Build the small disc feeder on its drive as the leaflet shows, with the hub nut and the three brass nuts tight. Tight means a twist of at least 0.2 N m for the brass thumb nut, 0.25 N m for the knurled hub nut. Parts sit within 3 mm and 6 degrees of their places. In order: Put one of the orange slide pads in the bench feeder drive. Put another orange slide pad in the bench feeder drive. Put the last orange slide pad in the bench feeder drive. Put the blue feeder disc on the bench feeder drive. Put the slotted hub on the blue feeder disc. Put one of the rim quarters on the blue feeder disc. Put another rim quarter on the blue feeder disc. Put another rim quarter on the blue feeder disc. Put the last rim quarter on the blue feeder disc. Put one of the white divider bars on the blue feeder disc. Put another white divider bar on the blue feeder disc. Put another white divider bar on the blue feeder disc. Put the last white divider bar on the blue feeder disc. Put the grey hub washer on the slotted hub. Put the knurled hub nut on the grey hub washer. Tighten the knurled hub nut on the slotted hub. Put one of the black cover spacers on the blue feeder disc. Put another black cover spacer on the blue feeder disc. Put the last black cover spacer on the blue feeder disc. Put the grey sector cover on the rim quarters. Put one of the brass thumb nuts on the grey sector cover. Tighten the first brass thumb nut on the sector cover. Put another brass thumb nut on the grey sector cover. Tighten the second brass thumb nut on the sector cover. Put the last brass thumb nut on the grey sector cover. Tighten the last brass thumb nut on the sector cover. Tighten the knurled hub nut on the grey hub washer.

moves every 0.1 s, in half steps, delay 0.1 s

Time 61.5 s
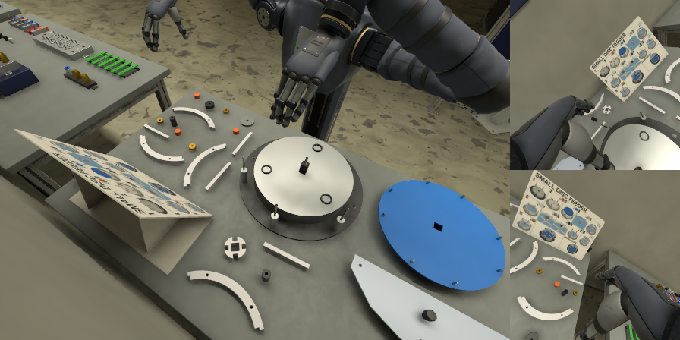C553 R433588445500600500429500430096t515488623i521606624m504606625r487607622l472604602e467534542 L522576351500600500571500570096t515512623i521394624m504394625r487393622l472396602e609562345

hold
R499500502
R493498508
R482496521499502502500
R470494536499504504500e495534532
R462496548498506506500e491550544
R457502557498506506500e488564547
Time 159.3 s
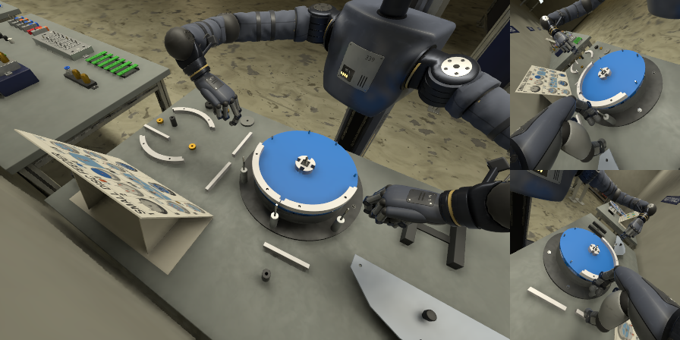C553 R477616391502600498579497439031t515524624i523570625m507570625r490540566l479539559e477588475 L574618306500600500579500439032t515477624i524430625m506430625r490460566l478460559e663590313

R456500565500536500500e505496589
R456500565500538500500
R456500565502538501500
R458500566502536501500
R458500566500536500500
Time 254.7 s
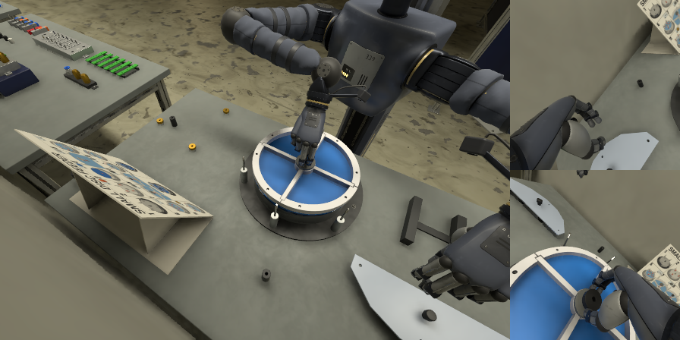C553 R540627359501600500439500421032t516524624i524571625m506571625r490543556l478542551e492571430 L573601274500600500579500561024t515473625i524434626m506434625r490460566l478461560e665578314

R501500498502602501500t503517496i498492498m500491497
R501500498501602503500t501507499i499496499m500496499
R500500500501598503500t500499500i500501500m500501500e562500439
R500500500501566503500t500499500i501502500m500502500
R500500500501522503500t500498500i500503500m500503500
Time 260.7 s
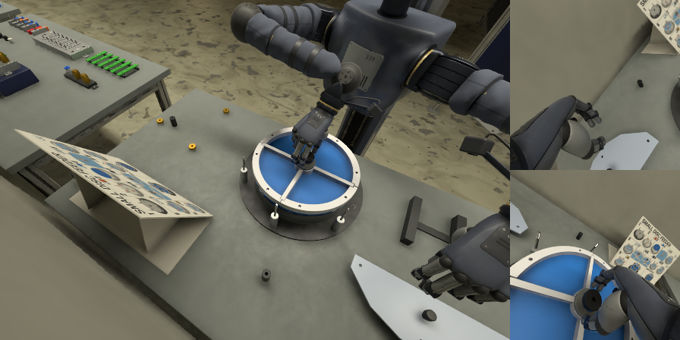C553 R541628359499600501451501413051t515514624i523580625m507580625r490540565l478539559e491569433 L573601274500600500579500561024t515473625i524434626m506434625r490460566l478461560e665578314

R498500499499400497500e459516570
R497500501499406497500e471502558
R497498501499414497500
R498498499499420497500
R499500497499422497500
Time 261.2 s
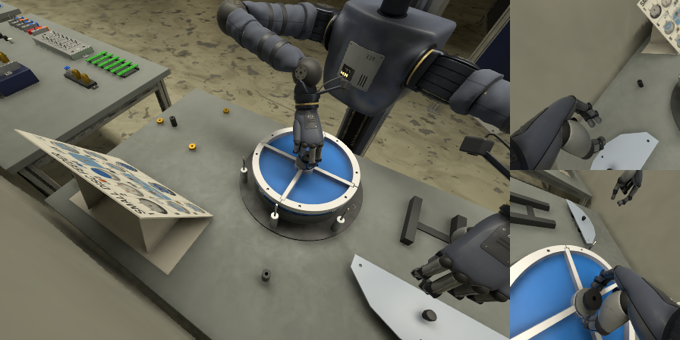C553 R540628359499600501526501404051t515514624i523580625m507580625r490540566l478539559e484573446 L573601274500600500579500561024t515473625i524434626m506434625r490460566l478461560e665578314

R499500497501422498500e496558492
R498500499501420498500e503574480
R500500500500414500500
R500500500500404500500
R501500498500398500500
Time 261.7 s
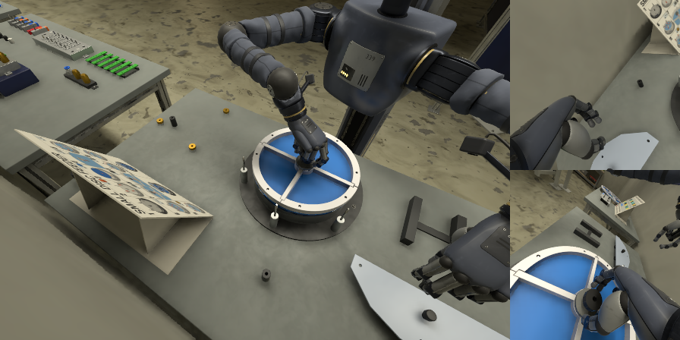C553 R540628359499600500586501449051t515514624i523580625m507580625r490540566l478539559e486588438 L573601274500600500579500561024t515473625i524434626m506434625r490460566l478461560e665577314

R501500498500394500500
R501500498500392500500t500509500i500492500m500492500e560500413
R501500498500390500500t500512500i500488500m500488500e564476419
R500500500499416502500t500508500i500492500m500492500
R498498499501462503500t500505499i500498499m500499499r500500499
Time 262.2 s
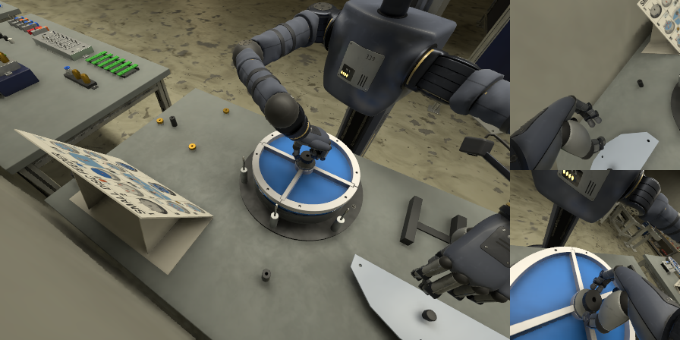C553 R540628359501600500591499542035t515521625i523571626m507572625r490540566l478539559e501588419 L573601274500600500579500561024t515473625i524434626m506434625r490460566l478461560e664579314

R497498501501516503500t500513497i500496499m499497499r500500497l501500498
R497500501499564502500t500520494i499491497m499492497e459504545
R499500502499594502500i499491498r500500497l501500497
R499500502499606502500t502520495i498489498m500489497r500500497e439496583
R499498502500608500500r500500497l501500498 Le498504499
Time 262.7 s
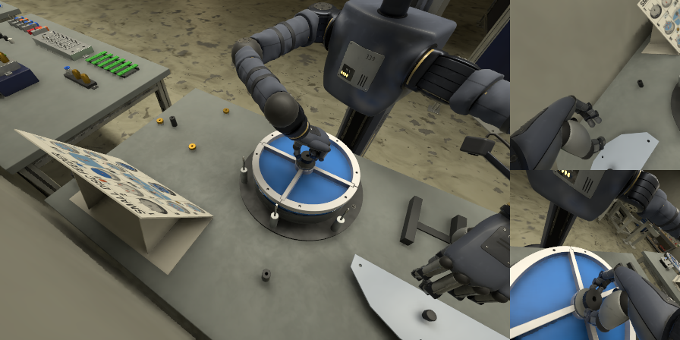C553 R540628359499600500600501502032t514524624i524571625m506572625r490540562l479539556e491588431 L573601274500600500579500561024t515473625i524434626m506434625r490460566l478461560e665577314

R499498502500606500500r500500497l500500498e453470579
R499500502498600499500l500500498 Le498504499
R499500502497590501500r500501497l500500498e482440547
R499500502499584502500
R500500500500580500500l500501498
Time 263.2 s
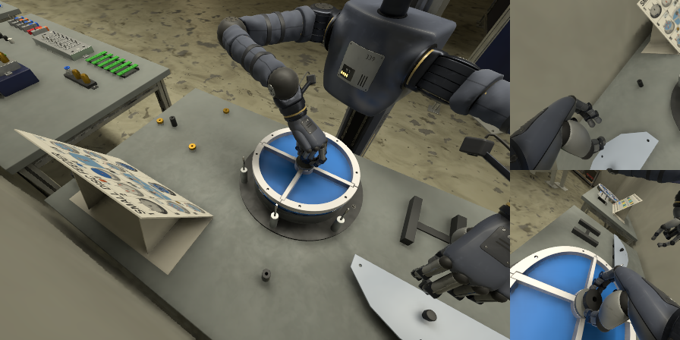C553 R540628359500600501556501417032t514524624i524571625m506571625r490541558l479539553e483576445 L573601274500600500579500561024t515473625i524434626m506434625r490460566l478461560e665578314

R499500502500578500500e504474501
R499500502500578500500r499501499l500501499e505514485
R500500500499586502500e511516468
R500500500499594502500
R500500500502602501500r500501499l500501499
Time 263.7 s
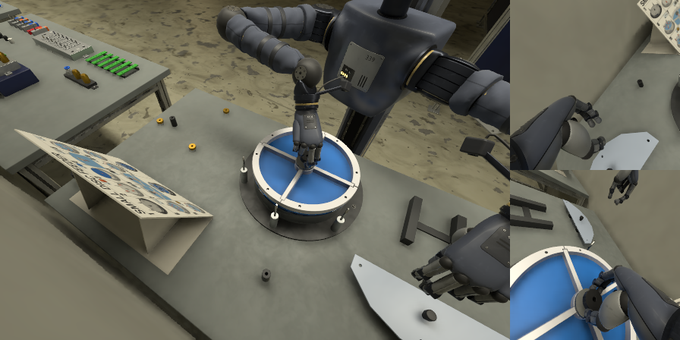C553 R540628359500600500482500402032t515524624i524571625m506571625r490542557l478541552e486574440 L573601274500600500579500561024t515473625i524434626m506434625r490460566l478461560e665578314

R500500500502606501500
R500500500500608500500e559482417
R500500500499608502500t502518495m500491497r500501500
R500500500502608501500t501508498i499496499m500496499
R500498500502608501500t499500500i500501500m500501500r500499500e567488434
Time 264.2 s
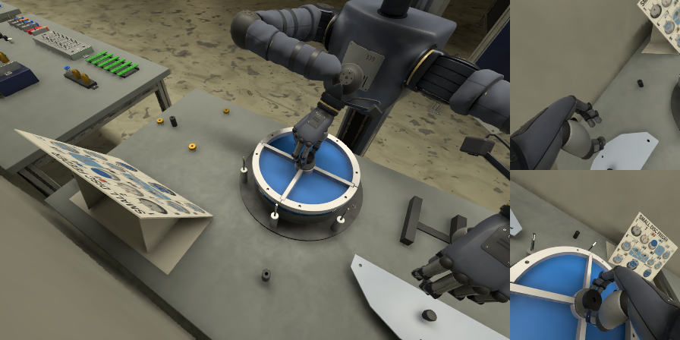C553 R540628359500600499412500452032t515523624i524570625m506571625r490543556l478542551e501573420 L573601274500600500579500561024t515473625i524434626m506434625r490460566l478461560e665578314

R500498500502576501500t500499500i500502500m500502500r500499500
Rt500498500i500503500m500503500
R499500502500474500500t501497500i500504500m500504500e487490514
R499500504500426500500t501492500i500507500m500507500r500499502l500500502
R497500503500400500500m500505500r500499506l500499503e445482561
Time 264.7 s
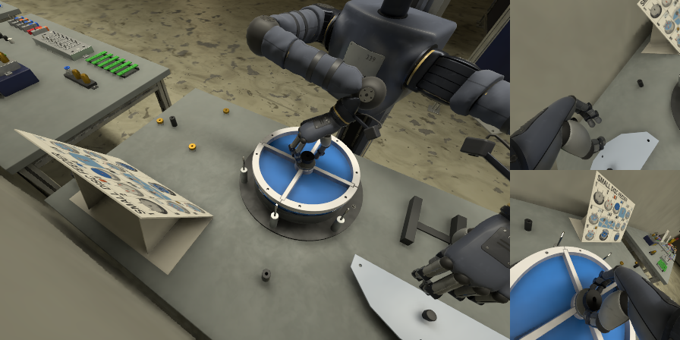C553 R540628358500600500402500478041t514520624i524575626m506576625r490542556l478542551e503569418 L573601274500600500579500561024t515473625i524434626m506434625r490460566l478461560e665578314

R499500502501392498500r500499506l501498506e434502574
R499500502501392498500t500499500l500499504
R499500502498392499500r500500502l500500503
R500498500498394499500r500500502l500500502
R500500500499398497500r500500502
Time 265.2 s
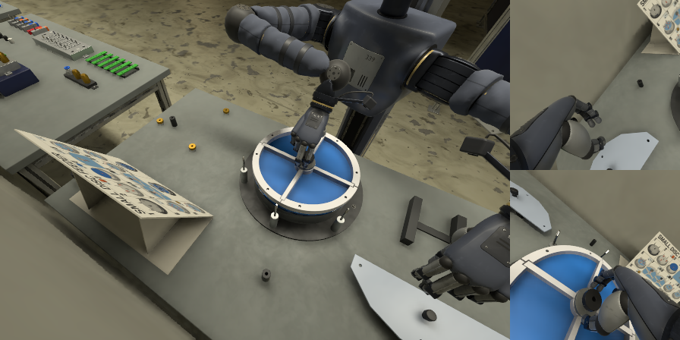C553 R540628359499600501474501403051t515514624i524580625m506580625r490541563l478540557e488572438 L573601274500600500579500561024t515473625i524434626m506434625r490460566l478461560e665578314

R500500500499404497500r500500502l501500501e470520555
R498500499499412497500r500500502l501500501
R498498499499418497500
R500498500499420497500l500499501
R498498499501418498500e502536488
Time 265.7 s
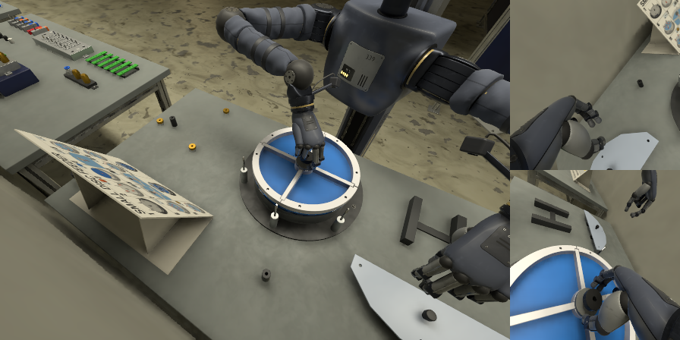C553 R540628359500600500553501415051t515514624i524580625m506580625r490541566l479539559e483579446 L573601274500600500579500561024t515473625i524434626m506434625r490460566l478461560e665578314

R498500499500414500500
R501500498498406499500
R501502498500400500500e533536435
R501500498500394500500 Le498500499
R501500498500392500500t500505500i500495500m500495500e554502419
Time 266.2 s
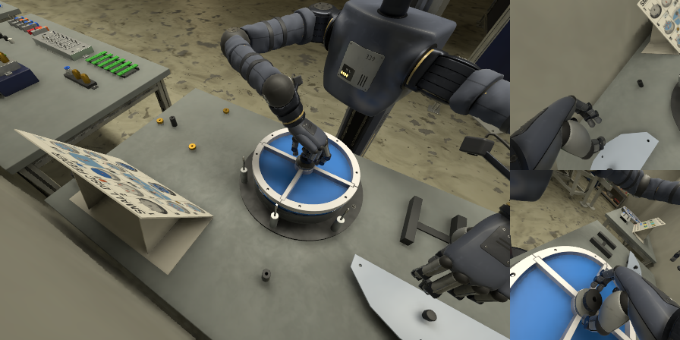C553 R540628359500600500599500487051t515514624i524580625m506580625r490540566l478539559e490588432 L573601274500600500579500561024t515473625i524434626m506434625r490460566l478461560e665577314

R500500500500392500500t500512500i500488500m500488500e561484415
R500498500500402500500m500488500e562460424 Le498500499
R500498500501440503500t500506499i500497499m500498499r500500499
Rt501513497i499496498m500497498r500500497l501501498
Rt501520495i499492498m500493497
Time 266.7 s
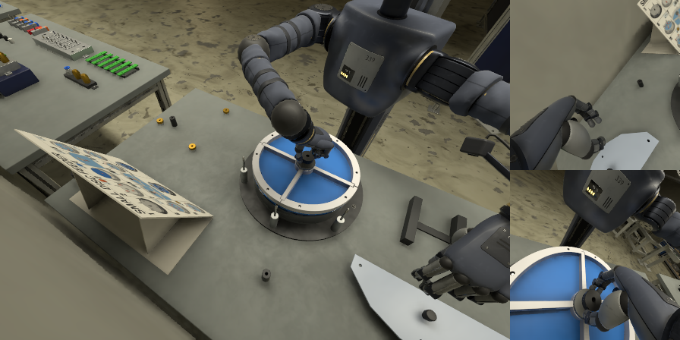C553 R540628358500600500586500551034t516522624i524572625m506571625r490541565l479539559e502583418 L573601274500600500579500561024t515473625i524434626m506434625r490460566l478461560e664578314

R499500502500500500500t500520494i499491498r500500497l501500497
Rt501520495i499489498m500490498r500500497l500500498
R499498502500510500500t501520495m500490497r500500497l500500498
R499500502499550502500i499489498r500500497l500500498e466494537
R499500502499588502500t501514497i499493499m500494498r500500497l500501498
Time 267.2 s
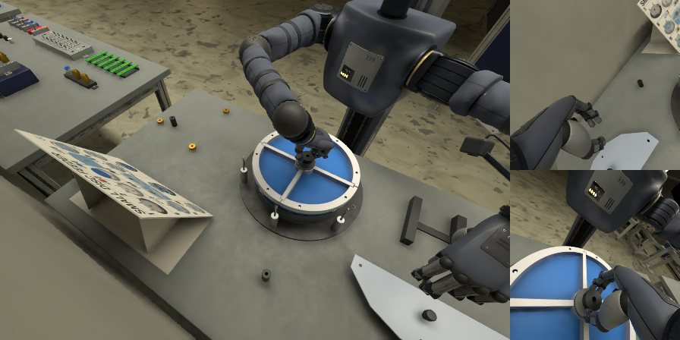C553 R540628358500600500589500545033t515523624i524571625m507571625r490540561l479540555e499583421 L573601274500600500579500561024t515473625i524434626m506434625r490460566l478461560e664578314

R499500502500604500500t501516496i499492498l500501498
R499500502500608500500t502518496m499492498r500501498l500501498e442484588
R499500502498608499500t502520495i499490498m499491497r500501498l500501498
R499500502498602499500t503521495m499490497e469440570
R500500500498590499500m500490497r499501499l500501499e489416551
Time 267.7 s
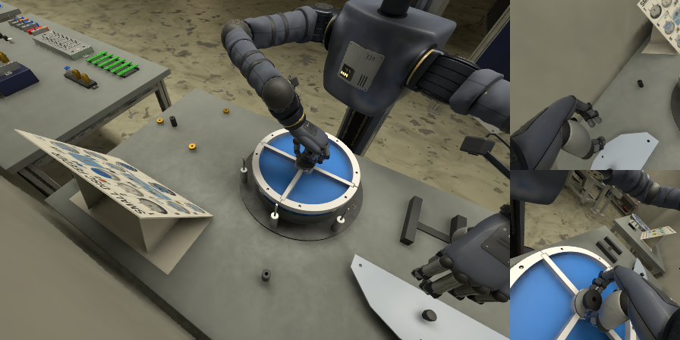C553 R540628359500600500588501452032t514523624i524571625m506571625r490541557l478541552e485576441 L573601274500600500579500561024t515473625i524434626m506434625r490460566l478461560e665577314

R500500500500580500500
R500500500500574500500
R500500500498568499500t503521494r500501499
R499500502500566500500
R500500500500564500500e521464488
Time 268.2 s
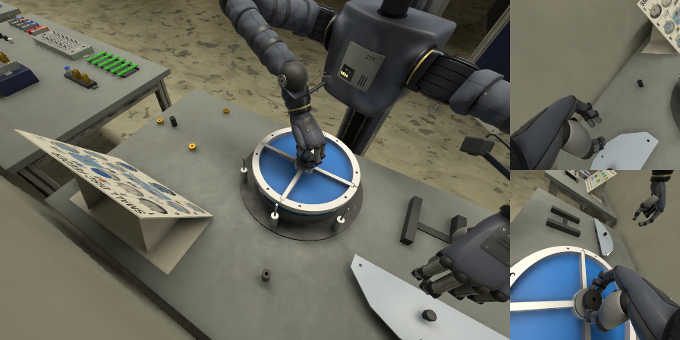C553 R540628359500600500536500407032t514524624i525571625m507571625r490542556l478542551e490553445 L573601274500600500579500561024t515473625i524434626m506434625r490460566l478461560e665578314

R502502501502572501500e500518481
R500500500500586500500e497546465
R500500500500596500500
R500500500500602500500
R501500498501606503500
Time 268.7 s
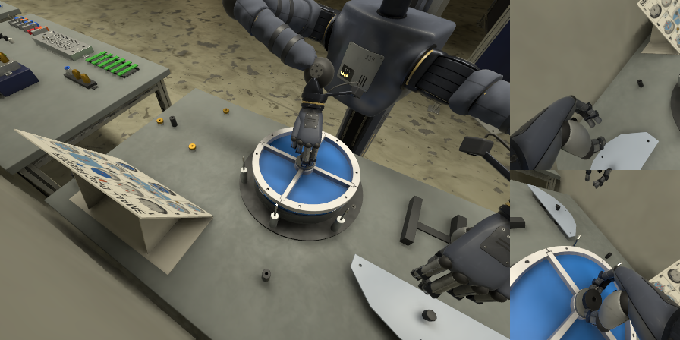C553 R540628359501600500453500412032t515524624i525571625m507571625r490543556l478542551e494557435 L573601274500600500579500561024t515473625i524434626m506434625r490460566l478461560e665578314

R501500498501610503500e559508417
R499500497500610500500t502513497i499493498m500494498e545558418
R498500499500608500500t500502500i500499500m500499500e541576425
R500500500502592501500t500499500i500502500m500501500
R502500501502548501500t501499500i500504500m500503500
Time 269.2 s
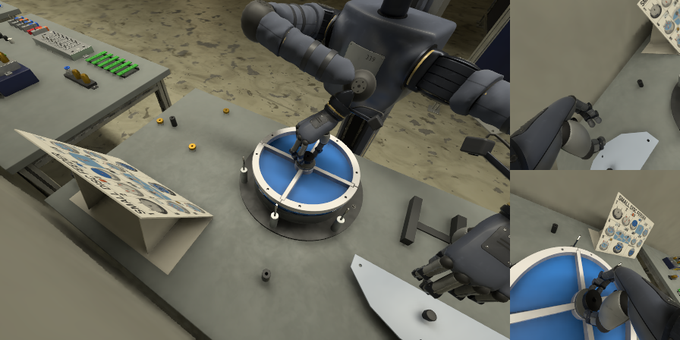C553 R540628359500600499402500481035t514521625i525570625m507571625r490543556l478542551e507567415 L573601274500600500579500561024t515473625i524434626m506434625r490460566l478461560e665577314

R502500501501496498500t501498500i500505500m500504500
R499500502501444498500t501494500i500506500m500506500r500499501l500499501
R497500503500410500500t500493500i500506500m500507500r500497503l500500503
R499500504500396500500i499504500m500504500r500498506l500499504e440490568
R501500503501392498500t500498500l501498506
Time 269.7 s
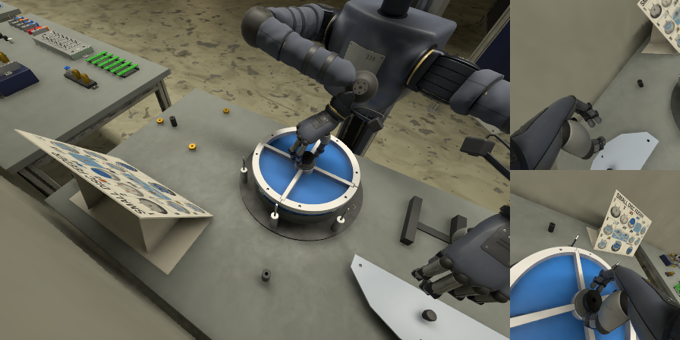C553 R540628359500600500419500441050t515514624i524579625m507580625r490540559l478541554e499566424 L573601274500600500579500561024t515473625i524434626m506434625r490460566l478461560e665578314

R499500502501392498500r500500503l501498503e437510584
R499500502500394500500r500500502l500500502
R499500502498398499500r500500502l500500502
R500500500499404497500r500500502e467520558
R498498499499412497500r500500502
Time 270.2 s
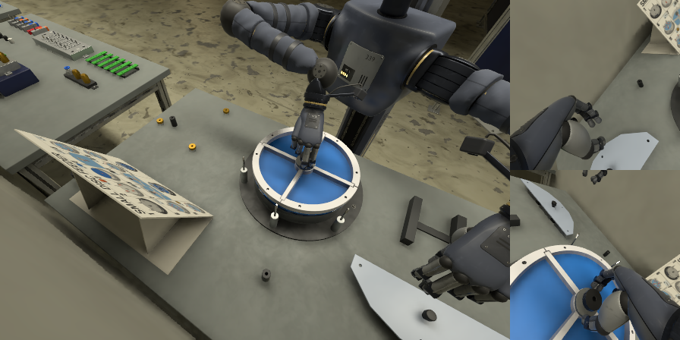C553 R540628359499600501502501400051t515514624i524580625m507580625r490540564l478540559e486570443 L573601274500600500579500561024t515473625i524434626m506434625r490460566l478461560e665578314

R498498499499420497500r500500502
R500498500501422498500l501499501
R499500497501422498500e496554492
R499500497499420497500
R498500499501414498500
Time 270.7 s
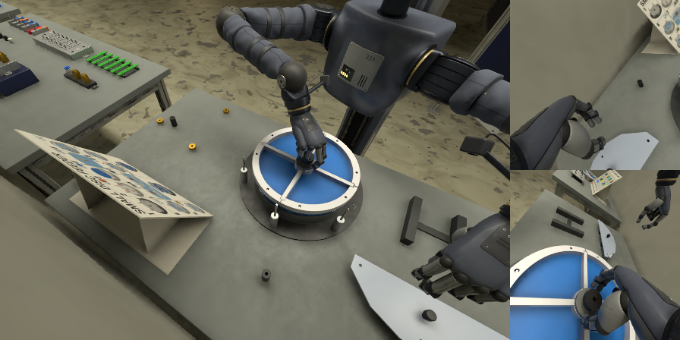C553 R540628359499600501563501423051t515514624i524580625m507580625r490540566l479539560e484581444 L573601274500600500579500561024t515473625i524434626m506434625r490460566l478461560e665578314

R500500500500406500500
R501500498500398500500
R501500498500394500500
R501500498500392500500t500508500i500492500m500493500e559504417
R500500500500392500500t500512500i500488500m500488500e565480417 Le498502499
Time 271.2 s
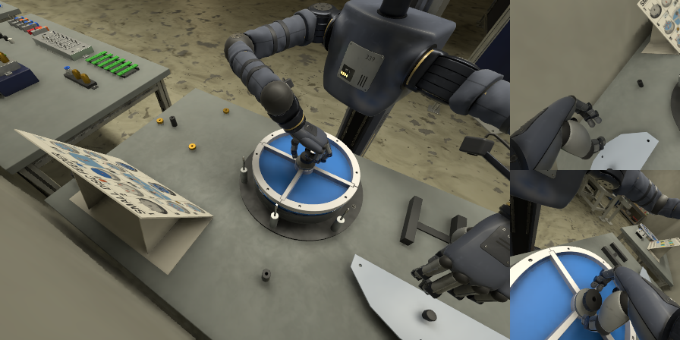C553 R540628359500600500600500503050t515514624i524579625m507580625r490540566l479539560e494589426 L573601274500600500579500561024t515473625i524434626m506434625r490460566l478461560e665577314

R500500500499412502500t500504500i500495500m500495500
R500500500501456503500t501505499i500498499m499498499r500500499l500500499
R498500499501510503500t501512497i499496499m499497498r500500497l500500497
R497502503499560502500t501518496i499493499m500493498l501500497e459502545
R499500504499592502500t501513497m500495499r500500497
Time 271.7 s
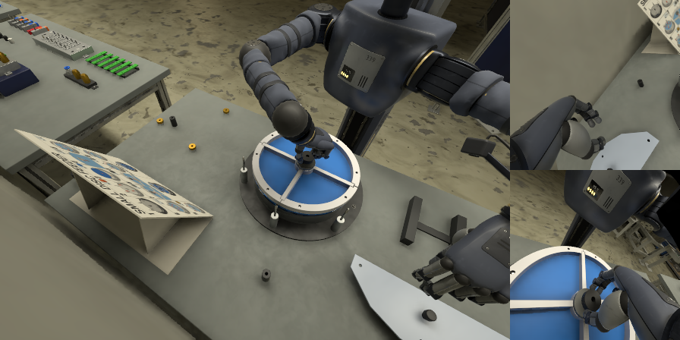C553 R540628358500600500592500540033t515523624i524572625m506571624r490540564l479539558e498587422 L573601274500600500579500561024t515473625i524434626m506434625r490460566l478461560e665578314

R499500504500606500500r500500497l501501497e436492586
R499500502500608500500t503514497i499492498m500494498
R501500503500606500500t504516496i499491498m500493498r500500497l500500498
R501500503498600499500t504517496m500492498r500501497l500500498
R501500503498590499500t504520495i498488498m500490498l500500498e480442550
